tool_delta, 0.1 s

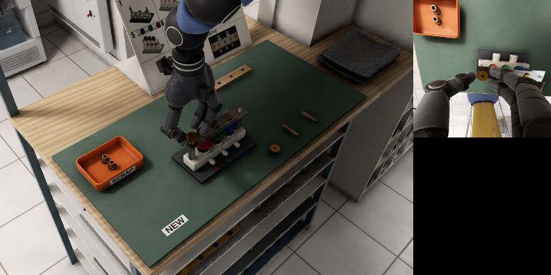R -10 646 641, 3 100 4, 71 -5 70, 28, tips 0 -26 177, 15 25 178, -15 25 178. Base. Camera 785, 3 72 69, 100 -4 0

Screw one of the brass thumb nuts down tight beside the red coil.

R500500500500503444501t500500500i500501500m500500500 B500500500
